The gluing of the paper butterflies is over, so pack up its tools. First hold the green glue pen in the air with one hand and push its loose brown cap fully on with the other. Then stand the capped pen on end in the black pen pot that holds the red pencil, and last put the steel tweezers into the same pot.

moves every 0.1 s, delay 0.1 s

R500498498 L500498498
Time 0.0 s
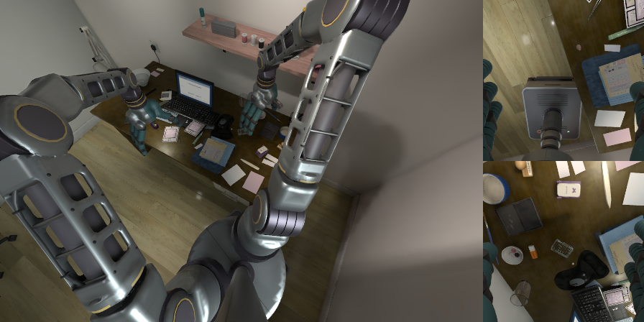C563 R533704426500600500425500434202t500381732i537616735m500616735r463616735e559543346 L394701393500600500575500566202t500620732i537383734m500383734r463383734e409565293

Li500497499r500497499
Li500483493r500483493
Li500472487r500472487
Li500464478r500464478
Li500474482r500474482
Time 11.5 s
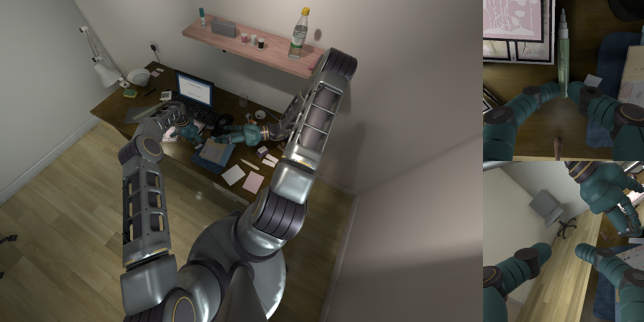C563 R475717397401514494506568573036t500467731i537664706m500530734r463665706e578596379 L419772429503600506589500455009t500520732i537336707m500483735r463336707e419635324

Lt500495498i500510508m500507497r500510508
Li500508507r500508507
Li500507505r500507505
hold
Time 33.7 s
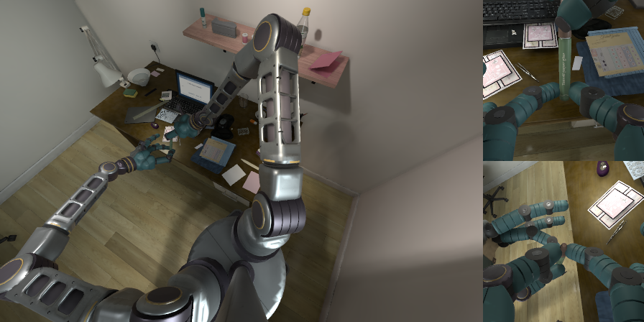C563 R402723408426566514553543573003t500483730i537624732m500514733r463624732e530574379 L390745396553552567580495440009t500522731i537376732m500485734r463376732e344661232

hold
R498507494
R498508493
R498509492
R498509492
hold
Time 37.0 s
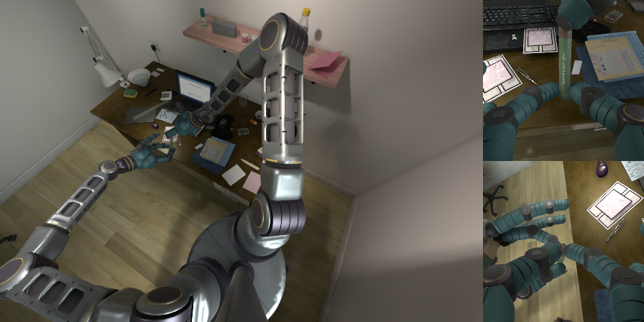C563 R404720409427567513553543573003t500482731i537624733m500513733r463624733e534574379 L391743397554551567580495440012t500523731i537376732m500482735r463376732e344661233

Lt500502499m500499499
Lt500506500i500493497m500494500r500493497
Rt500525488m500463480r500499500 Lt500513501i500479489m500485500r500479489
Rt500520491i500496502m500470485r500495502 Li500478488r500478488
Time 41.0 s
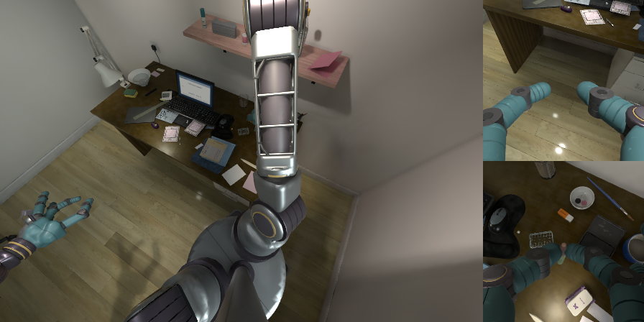C563 R539719440495578562600506501003t500483731i537624732m500514734r463624732e519548357 L305722307516551585599495485039t500535732i537336707m500468734r463336707e357644149

R554501512502510494500
R555500512502510494500e481518516
R555500512502510495500e481520517
R554500512502510495500e488520516
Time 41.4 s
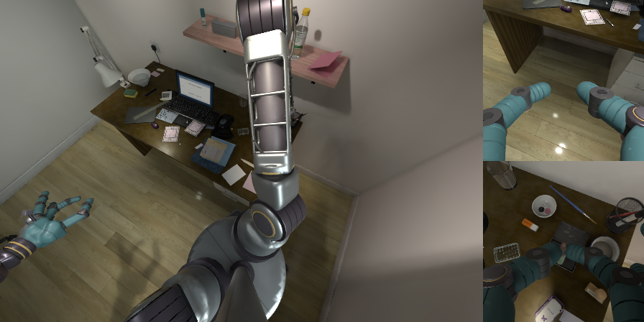C563 R562720445508577564599500488003t500483731i537624732m500514734r463624732e516554362 L305722308516551585599495485039t500535732i537336707m500468734r463336707e357644149

R554501512502510495500e486523518
R552500511501510495500e481526519
R543499509501508496500e485522516
R531499507501506496500e490517512
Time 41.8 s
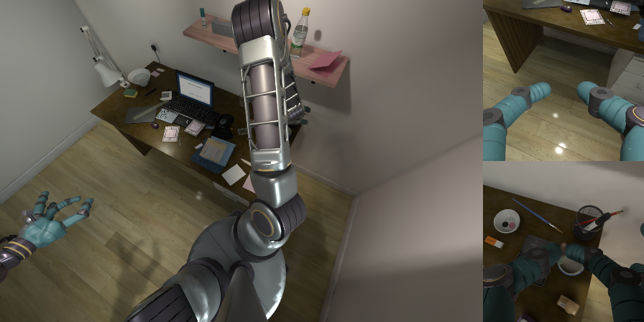C563 R584720450520575563597495475003t500483731i537624732m500514734r463624732e515561368 L305722307515551585599495485039t500535732i537336707m500468734r463336707e357644149

R518500502501504497500e491512508
Re491507504
hold
Rt500522490i500498501m500466482r500497501
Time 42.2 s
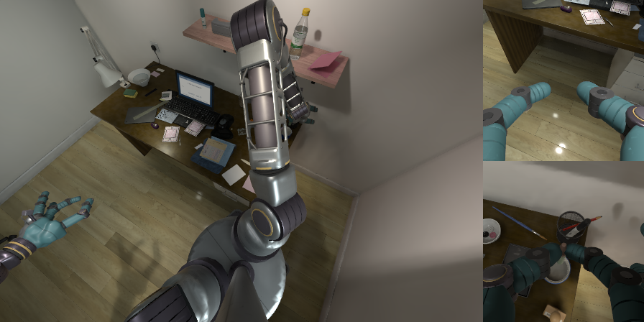C563 R590720451524574563596493471003t500483731i537624732m500514734r463624732e514563370 L305722307516551585599495485039t500535732i537336707m500468734r463336707e357644149

R500499500t500517492i500492503m500473487r500492503
Rt500512495m500480491
Rt500511495i500498501m500482492r500498501
R501500500i500503499r500503499
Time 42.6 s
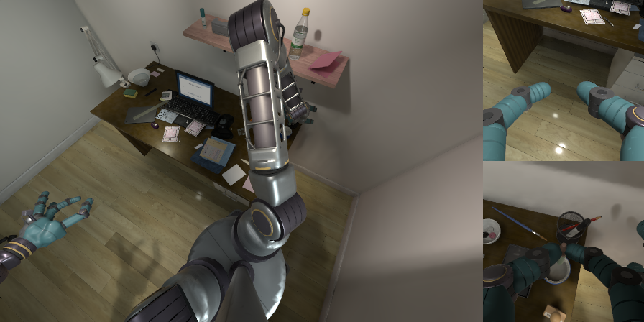C563 R590720451525574563595492471004t500482731i537618735m500514734r463618734e513563370 L305722307516551585599495485039t500535732i537336707m500468734r463336707e357644149

Rt500512495i500505498r500505499
hold
hold
R502498504501504500500i500502499r500501499e483509503
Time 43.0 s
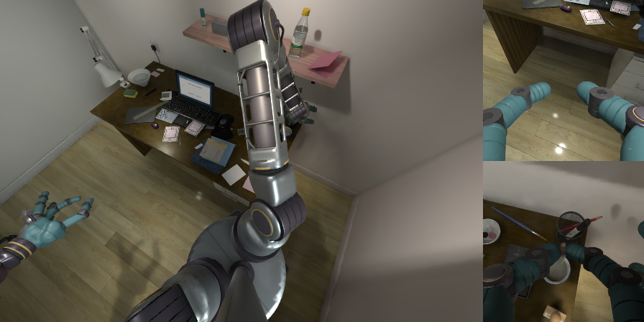C563 R590721451525574563595492471004t500482731i537622733m500514734r463623733e513564370 L305722307516551585599495485039t500535732i537336707m500468734r463336707e357644149

R503498510501509499500e467516504
R503498517502513499500t500514494m500480491e453526505
R504497522502517498500t500517493m500476489e445533505
R505497524502519498500t500519491i500501500m500472486r500501500e445537504
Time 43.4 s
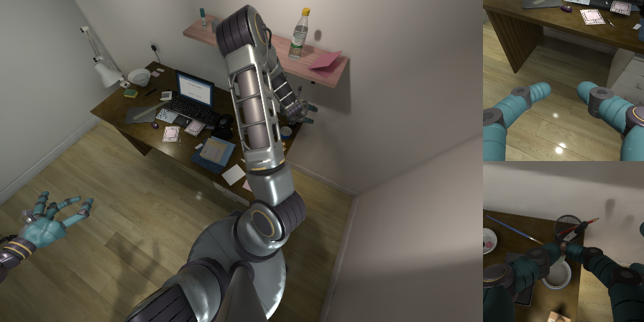C563 R591720456533573560590493458004t500482731i537623732m500514734r463624732e499571372 L305722308516551584599495485039t500535732i537336707m500468734r463336707e357644149

R505496525503520497500t500522490m500468484e451537503
R506496524503519497500t500525488m500464480e460536504
R505497524503519497500t500527487m500460478
R506502523503517497500
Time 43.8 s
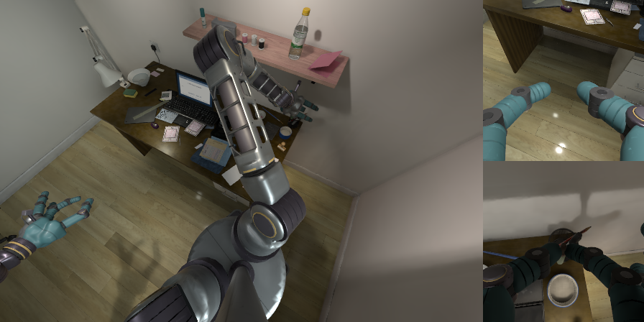C563 R594719466550571549575493434003t500483731i537625732m500514734r463625732e486582374 L305722307515551584599495485039t500535732i537336707m500468734r463336707e357644149

R505510520503515497500 L502498500
R504519512502508498500
R502525504 L501498500
R503528499
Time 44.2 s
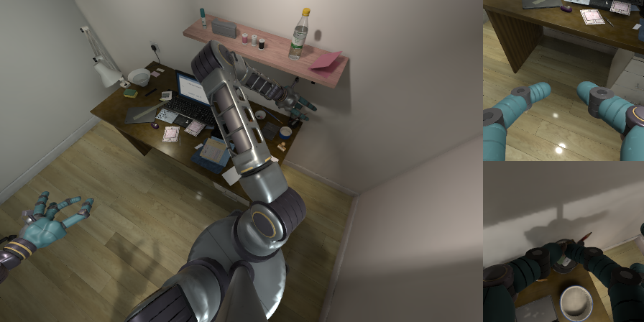C563 R596725473561568540561492421002t500483731i537624732m500514734r463624732e484594378 L306722307515551584599495485039t500535732i537336707m500468734r463336707e357644148

R502529499501499500500
R502529500
R502527500
R501522500
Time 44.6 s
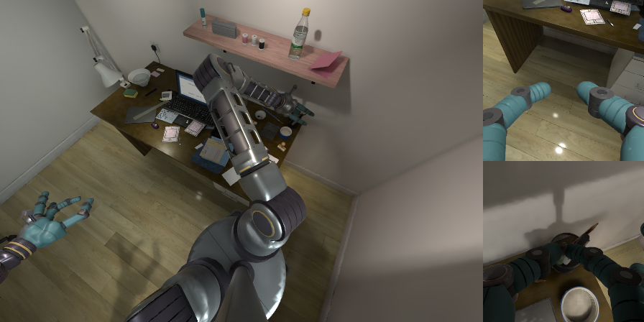C563 R596737473561568541562492422002t500483731i537624732m500514734r463624732e482606381 L306722307516551584599495485039t500535732i537336707m500468734r463336707e357644149

R502515499
R501507499
hold
Rt500522489i500497501m500466482r500497501
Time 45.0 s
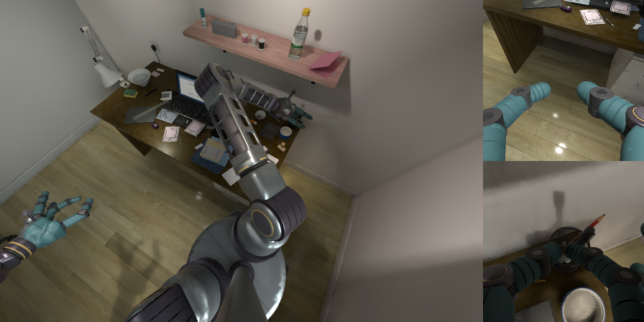C563 R597743473561568542562493422002t500483731i537624732m500514734r463624732e481611382 L306722307516551584599495485039t500535732i537336707m500468734r463336707e357644148

Rt500517492i500493503m500473487r500493503
Rt500512495i500493503m500481492r500493503
Rt500511495i500498501m500482492r500498501
R501500500i500502499r500502499
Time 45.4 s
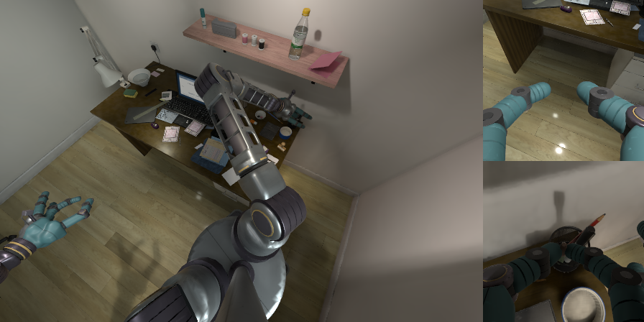C563 R597743473560568542562493422003t500483731i537618735m500514734r463618735e481611382 L306722307516551585599495485039t500535732i537336707m500468734r463336707e357644149

R501502500i500504498r500504498
R501504499
R501505499
R501505500i500502499r500502499
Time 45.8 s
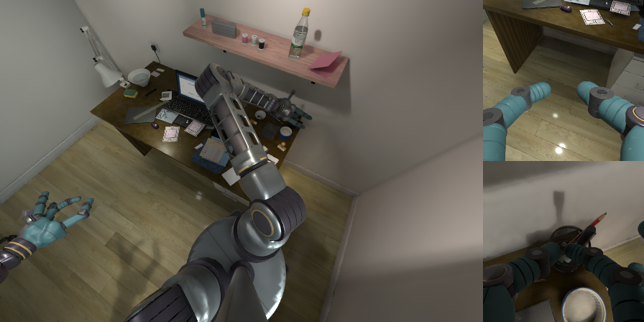C563 R597745473560568541562493422004t500482731i537622733m500514734r463622733e481613383 L306722307516551585599495485039t500535732i537336707m500468734r463336707e357644149

R501505500
R501505499
R501505499
R500499499t500514494i500501499m500478490r500501499
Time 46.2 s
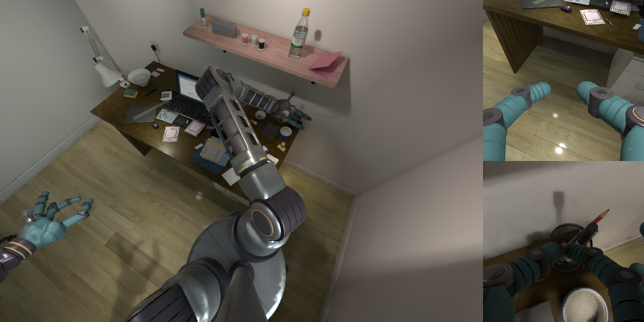C563 R597747474561568542562493422004t500482731i537623732m500514734r463623733e481615383 L306722307516551585599495485039t500535732i537336707m500468734r463336707e357644149

Rt500516493m500475488
Ri500501500r500501500
R502499500
hold
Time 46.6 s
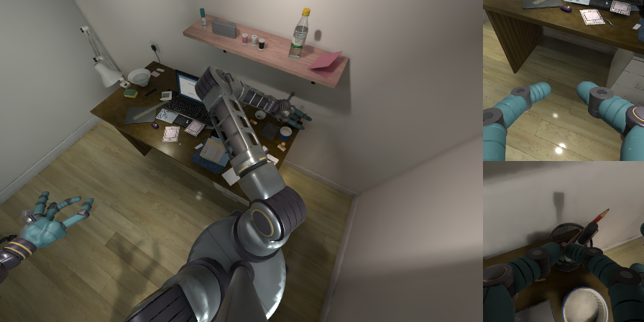C563 R597747473561568542562493422003t500483731i537625732m500514734r463625732e481614383 L306722307516551585599495485039t500535732i537336707m500468734r463336707e357644149

hold
Rt500513494m500480491
Rt500505498m500492497
Rt500499500m500501500
Rt500499500m500501500
Rt500498500m500501500
Rt500498500m500501500
Rt500495500i500505498m500505500r500505498
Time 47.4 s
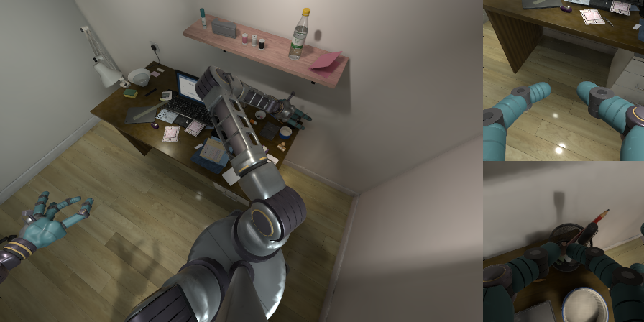C563 R597747474560568542562493422009t500480731i537625732m500517734r463625732e481614383 L306722307516551585599495485039t500535732i537336707m500468734r463336707e357644149

Rt500494500i500521488m500506500r500521488
Rt500496501i500522487r500526484
Ri500522486r500522486
Ri500517488r500517488
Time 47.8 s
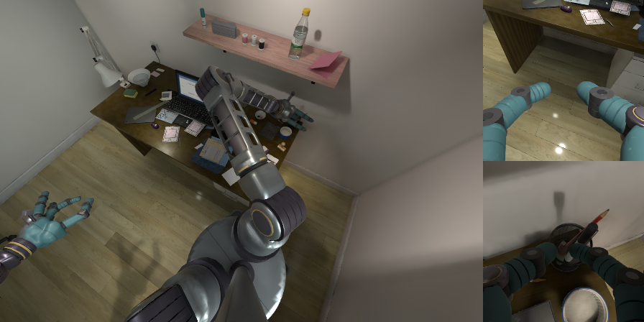C563 R597747474561568542562493422019t500475732i537647719m500522734r463649718e481614383 L306722307516551585599495485039t500535732i537336707m500468734r463336707e357644149

Ri500514490r500512491
Ri500511492r500509493
R500494499i500506495r500506495
R499487498
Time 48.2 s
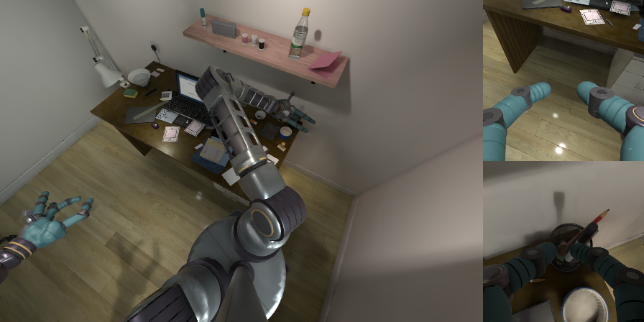C563 R597746473561568542562493422020t500475732i537663708m500522735r463663708e481614383 L306722307516551585599495485039t500535732i537336707m500468734r463336707e357644148

R496478496i500502498
R492471494
R482472487
R471476479
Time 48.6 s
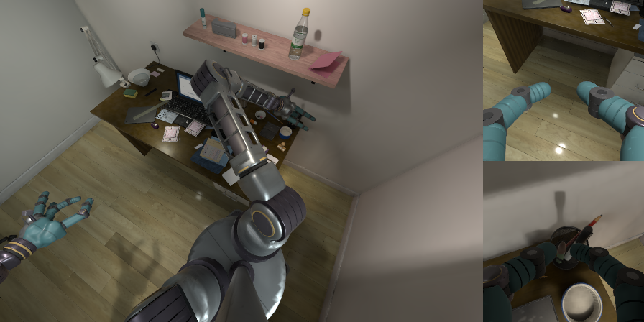C563 R592736470560568542563493422020t500475732i537662709m500522735r463664707e477604378 L305722307516551585599495484039t500535732i537336707m500468734r463336707e357644149

R463481474
R462483474500501499500
R469487478 L501498499
R478491483
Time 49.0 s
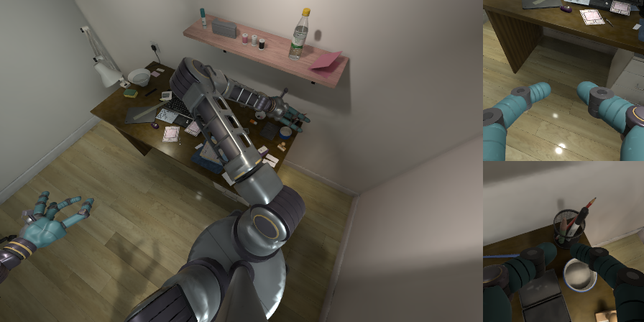C563 R577729460560568543563494422020t500475732i537662709m500522735r463664707e464597367 L306723307516551585599495485039t500535732i537336707m500468734r463336707e357644149

R489495490
hold
L502498501
hold
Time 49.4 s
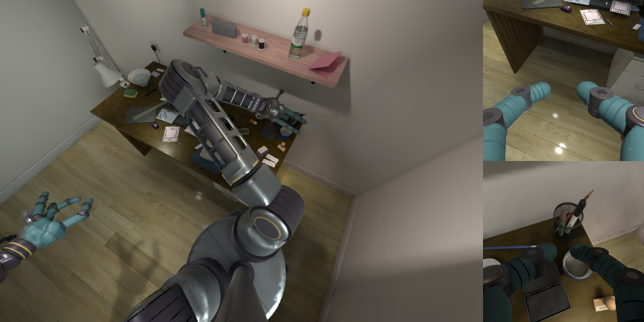C563 R574728458561568542562493422020t500475732i537662709m500522735r463664707e461596364 L306722307516551585599495485039t500535732i537336707m500468734r463336707e357644149

hold
L501498499
hold
hold
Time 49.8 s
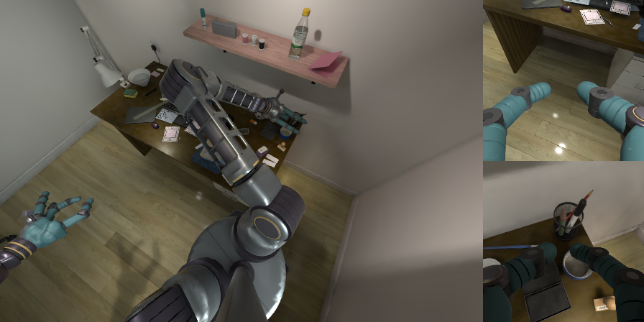C563 R574728458561568542562493422020t500475732i537662709m500522735r463664707e461596364 L306722307516551585599495485039t500535732i537336707m500468734r463336707e357644149

R501499500
hold
Rm500501500 L501498500
Rt500489504m500512504
Rt500463509m500540508
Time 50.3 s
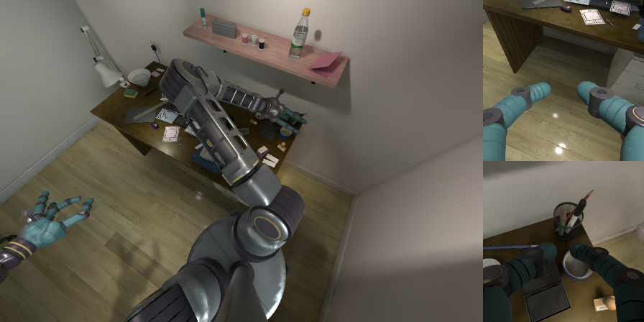C563 R574728458561568542562493422021t500474732i537662709m500523735r463664707e461595364 L306722307516551585599495485039t500535732i537336707m500468734r463336707e357644149

Rt500434507m500565505
Rt500422497m500571497
Rm500555492
Rt500467492
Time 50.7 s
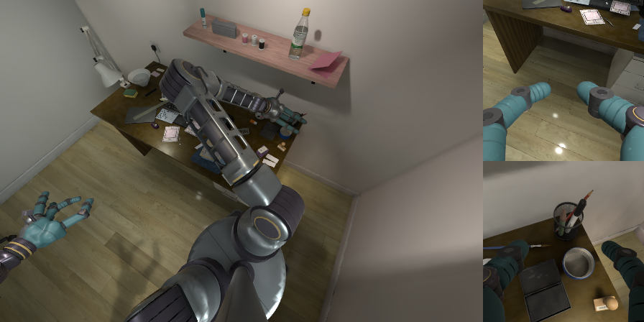C563 R574728458561568542562493422165t500404739i537662709m500597740r463664707e461595364 L306722307516551585599495485039t500535732i537336707m500468734r463336707e357644149

Rt500483494
Rt500490496
hold
Rt500498499
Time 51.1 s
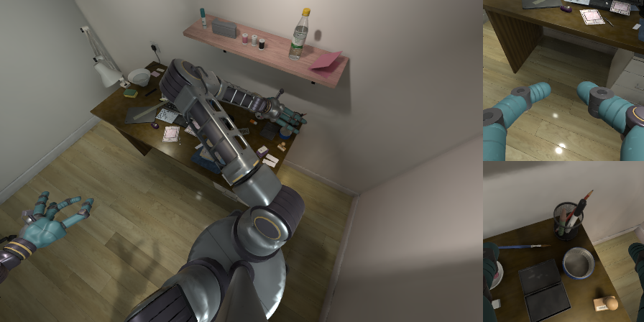C563 R574728458561568542562493422202t500381732i537662709m500616735r463664707e461595364 L306722307516551585599495485039t500535732i537336707m500468734r463336707e357644149

R496500499500501501500t500509500i500502498m500495500
R488501498501504503500t500514501m500490500
R476502497502508505500t500512500m500489500e504486496
R465503496503511507500t500508499m500490499e510477496
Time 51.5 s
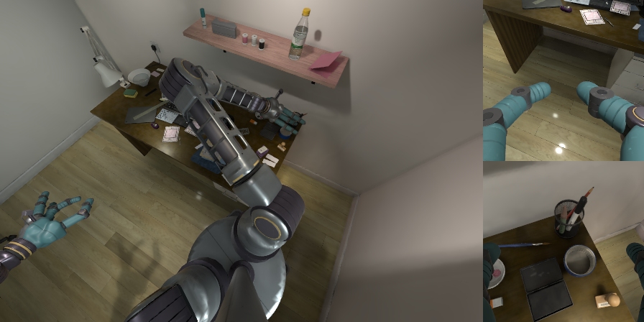C563 R570729457560569540559495419189t500391732i537661710m500608735r463664707e462592363 L306722307516551585599495485039t500535732i537336707m500468734r463336707e357644149

R458504495503513509500t500506499m500490499e516473498
R457504495503513509500t500506500m500490500e522472501
R458505494502513510500t500506500m500488500e528473504
R459505495502513510500t500507500m500488500e532475507
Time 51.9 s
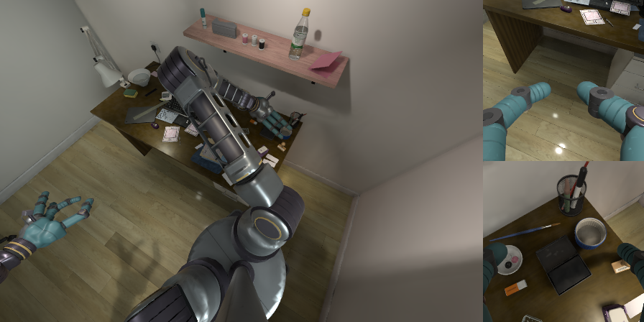C563 R553731455559574533543506410168t500399732i537661710m500595735r463664707e468582362 L306723307516551585599495484039t500535732i537336707m500468734r463336707e357644149

R459504494502513510500t500508500m500489500e535477509
R457504495503513510500t500508500m500488500e536480511
R458504494503514510500t500508500m500488500e532486510
R458504495503513511500t500508500m500488500e528491510
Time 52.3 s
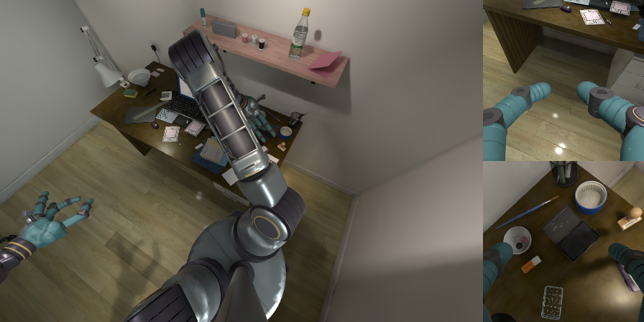C563 R534733452555580525523515404144t500407732i537661710m500579735r463664707e479574364 L306723307516551585599495484039t500535732i537336707m500468734r463336707e357644149

R458505494503513511500t500509500m500488500e521495508
R458505494502513511500t500510500m500488500e519497509
R457505494502513511500t500510500m500488500e520499510
R459505494502513510500t500510500m500488500e518501510
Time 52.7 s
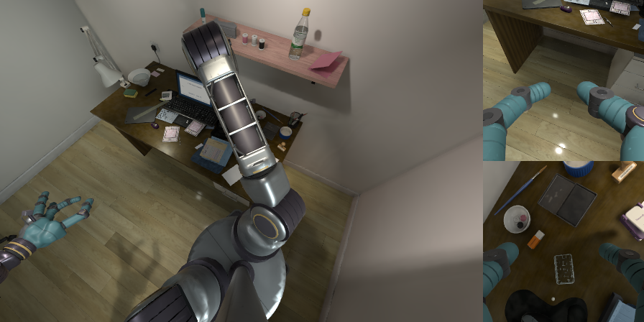C563 R516736449548586519501521402119t500418732i537661710m500564735r463664707e487572367 L306723307516551585599495485039t500535732i537336707m500468734r463336707e357644149

R459505493503513510500t500510500m500488500e516503509
R459505493503513510500t500510500m500488496e513503508
R458505493503513511500t500509499m500488488e511505509
R458505493502513511500t500511500m500489483e509506508
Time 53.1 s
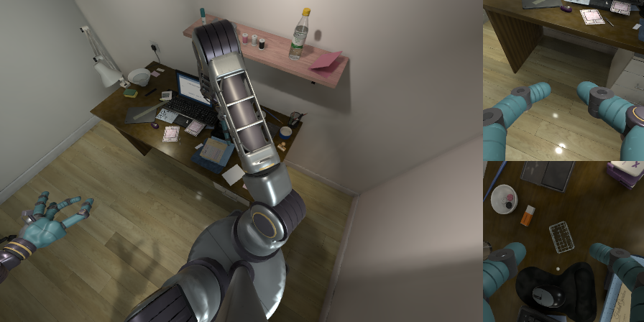C563 R497738446540591515478525406091t500429732i537661710m500548732r463664707e491572369 L306722307516551585599495485039t500535732i537336707m500468734r463336707e357644149

R458505493502513510500t500512500m500488481e509507509
R459505493503513510500t500512500m500489488e508508509
R459505494503513510500t500512499m500490494e507507508
R460505493503513510500t500512492m500491499e505508507
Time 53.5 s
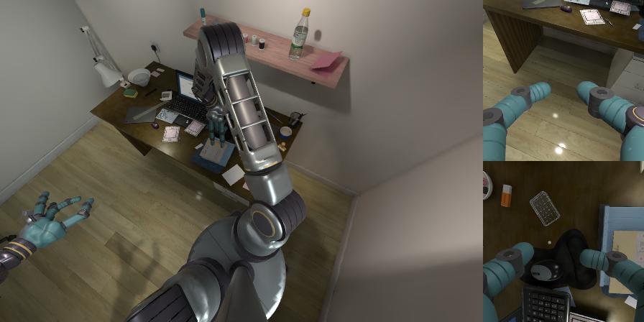C563 R479741444530595512456525414062t500442732i537661710m500533711r463664707e493574372 L306723307516551585599495485039t500535732i537336707m500468734r463336707e357644149

R459505493503512511500t500512486m500494500e501507505
R458505493503512511500t500511482m500495500e502508506
R459505493503513510500t500511483m500495500e499509505
R459505493503513510500t500510490e499509505
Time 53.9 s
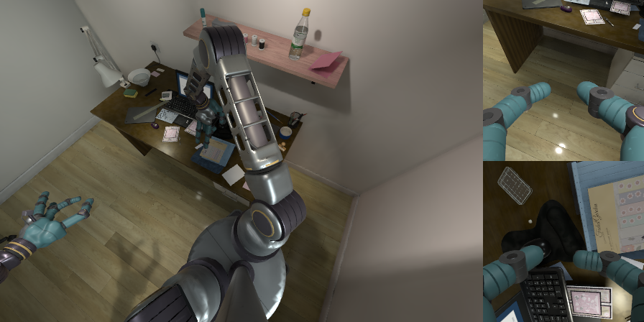C563 R460743441519597512437522425038t500459715i537661710m500525711r463664707e493577373 L306723307516551585599495485039t500535732i537336707m500468734r463336707e357644149

R459505492502512510500t500507495m500498500e498509504
R459504492503512510500t500505499e493508502
R458505492503513510500t500504501
R458505492503513510500t500504501e490509501
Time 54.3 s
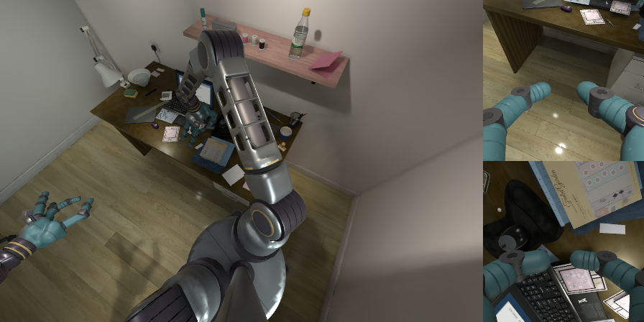C563 R442746438509599514421516440026t500468707i537661710m500522711r463664707e489579373 L306722307516551585599495485039t500535732i537336707m500468734r463336707e357644149

R459504493503512510500t500506501e489509500
R460505493503512510500t500501500
R459505492504512510500t500502499i500502498m500496498r500498502
R459505492504513510500t500502500i500504497m500500499r500501500
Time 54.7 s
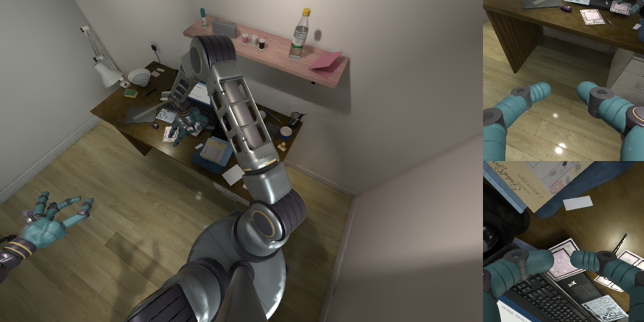C563 R423748435499598517410507458022t500472708i537661710m500522711r463664707e482581371 L306722307516551585599495485039t500535732i537336707m500468734r463336707e357644149

R460507492503512509500t500502499i500503497m500498499r500499501
R463511493503510508500t500504498i500499501m500496498r500495504
R467517494503507506500t500502500i500502498m500501501r500501499
R472522494502504504500r500506495
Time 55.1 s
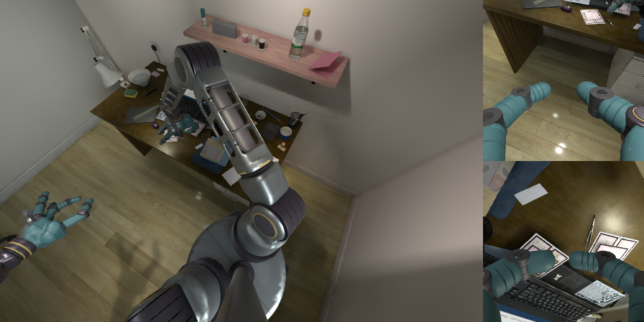C563 R406753432491597522403497475015t500475707i537662708m500518709r463658712e471586366 L306723307516551585599495485039t500535732i537336707m500468734r463336707e358644149

R477526496r500506494
R482528497501500502500i500504496r500503497
R485526497i500505495m500501500
R490519498
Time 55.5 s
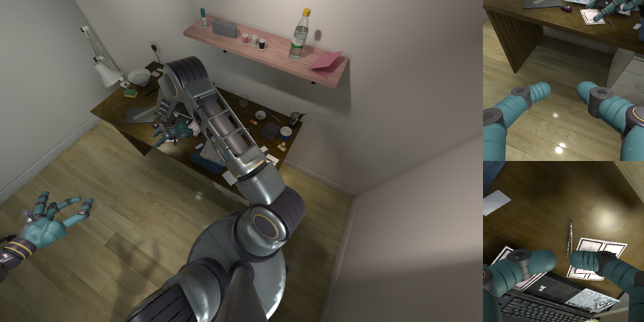C563 R396764431490597523403495478018t500475708i537660710m500521710r463664707e463597366 L306723307516551584599495485039t500535732i537336707m500468734r463336707e358644149

R494511499
Ri500506495
hold
Ri500503497
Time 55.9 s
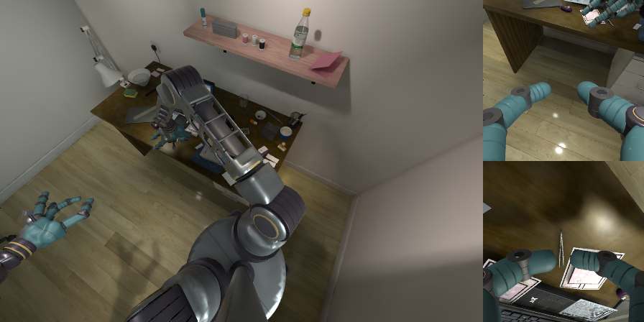C563 R393769430489596524403495477018t500475708i537663708m500522710r463664706e461600365 L306723307516551585599495485039t500535732i537336707m500468734r463336707e358644149

hold
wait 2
R502498500
hold
hold
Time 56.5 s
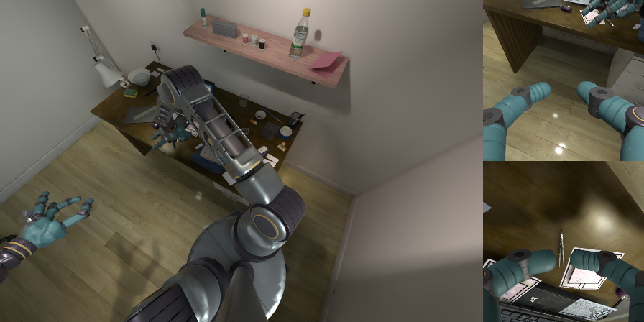C563 R393769430489596524403494477018t500475708i537664707m500522710r463664706e461599365 L306722307516551585599495485039t500535732i537336707m500468734r463336707e358644149

hold
R502509500t500501500i500499500m500499500r500499501
R503519500500501500500t500503499i500495504m500496498r500495505
R503521500t500501499i500500501m500498499r500499501
R501513501501501500500t500503499i500496504m500496498r500496503
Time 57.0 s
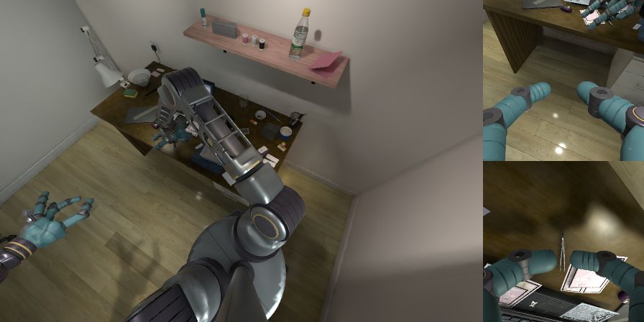C563 R394774430489597524403495478015t500477707i537661709m500520710r463662709e459605366 L306723307516551585599495485039t500535732i537336707m500468734r463336707e358644149

R501505499t500500501i500503498m500501501r500502498
Rt500500501r500503497
hold
hold
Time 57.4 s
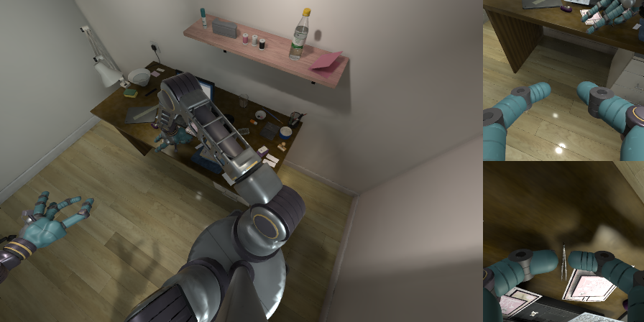C563 R394777430490596524402495479014t500477708i537664707m500520710r463663707e458606366 L306722307516551585599495485039t500535732i537336707m500468734r463336707e358644149

R502499500
R502501500
R501503500
R501504500
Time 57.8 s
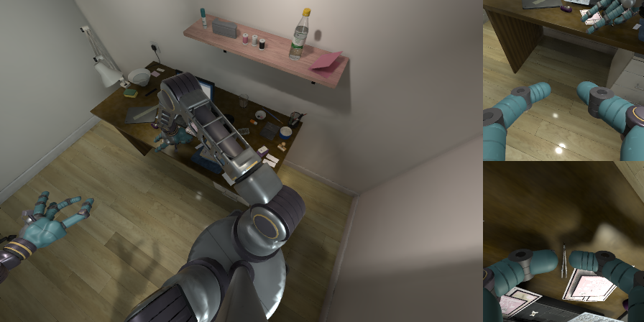C563 R394778431490596524402495478015t500477708i537665706m500520710r463664706e458607366 L306723307516551585599495485039t500535732i537336707m500468734r463336707e358644149

R501505500
R502505500
R501498500
hold
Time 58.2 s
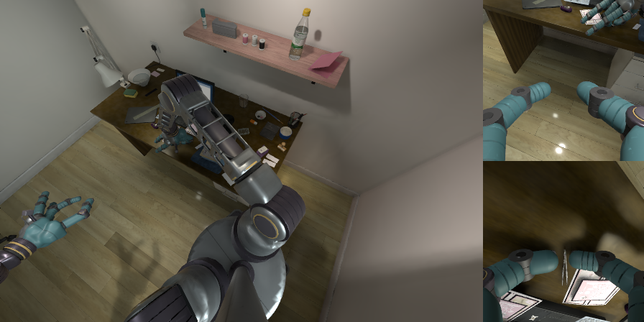C563 R394779431490596524402495478014t500478707i537665706m500520710r463664706e458608366 L306722307516551585599495485039t500535732i537336707m500468734r463336707e358644149

Rt500499501
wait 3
Rt500501500m500499500
Rt500505500m500496500
hold
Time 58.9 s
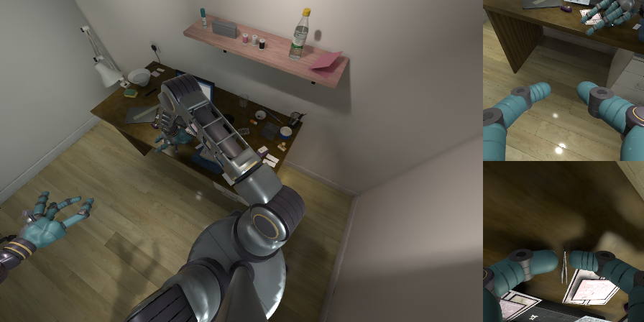C563 R394779431490596524402495478012t500479708i537665706m500519710r463664706e458608366 L306723307516551585599495485039t500535732i537336707m500468734r463336707e358644149

Rt500504500m500496500
Rt500504500m500496500
Rm500496500
Rt500504500m500495500
